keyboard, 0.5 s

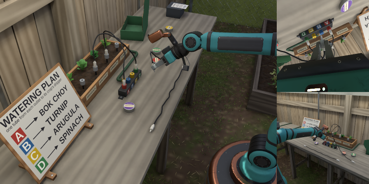R 80 768 1126, -73 68 13, -37 -23 -90, 13. Camera 1778, 0 64 77, 100 0 0

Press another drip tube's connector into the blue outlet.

> a75 f33 w22 i10 q12 j9 x13
